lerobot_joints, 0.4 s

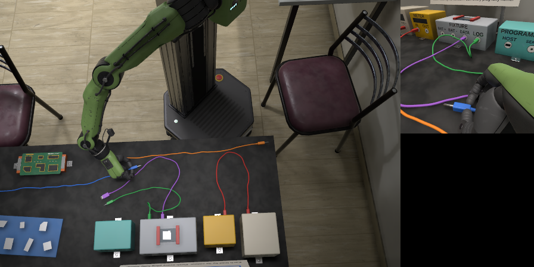R joints -43 52 40 53 98, 115 -582 -3, 30 46 -84, 83 -56 0, 0, tips 18 35 106, 19 57 108, 6 44 71, -10 41 63. Torso joints 747. Base. Camera 630 -715 1471, -26 27 -93, 75 67 -2
{"j1.pos": -43.3, "j2.pos": 51.9, "j3.pos": 39.5, "j4.pos": 52.6, "j5.pos": 97.8, "grip.pos": 0, "thumb_x.pos": 17.8, "thumb_y.pos": 34.9, "thumb_z.pos": 105.9, "index_x.pos": 19.0, "index_y.pos": 56.5, "index_z.pos": 107.7, "middle_x.pos": 6.5, "middle_y.pos": 43.6, "middle_z.pos": 71.0, "ring_x.pos": -10.1, "ring_y.pos": 40.5, "ring_z.pos": 63.2, "t1.pos": 746.7, "forward.pos": 0.0, "left.pos": 0.0, "turn_left.pos": 0.0}

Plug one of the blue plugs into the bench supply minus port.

{"j1.pos": -46.7, "j2.pos": 55.4, "j3.pos": 41.5, "j4.pos": 57.7, "j5.pos": 101.8, "grip.pos": 0, "thumb_x.pos": 18.8, "thumb_y.pos": 45.0, "thumb_z.pos": 101.1, "index_x.pos": 21.1, "index_y.pos": 46.5, "index_z.pos": 102.0, "middle_x.pos": 6.5, "middle_y.pos": 43.7, "middle_z.pos": 65.9, "ring_x.pos": -10.1, "ring_y.pos": 41.6, "ring_z.pos": 58.2, "t1.pos": 743.6, "forward.pos": 0.0, "left.pos": 0.0, "turn_left.pos": 0.0}
